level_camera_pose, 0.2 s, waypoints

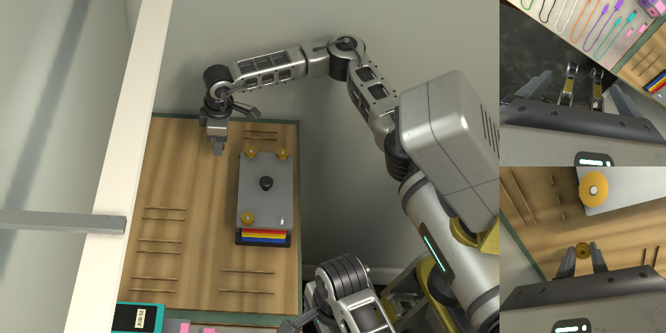R -28 1205 1085, 0 100 0, -5 0 -100, 27. L 163 1028 487, 0 100 0, -31 0 95, 110. Base. Camera 2103, 3 76 65, 100 -4 0
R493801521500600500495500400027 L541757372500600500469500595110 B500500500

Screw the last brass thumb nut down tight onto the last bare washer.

R497795515500600500509500400001
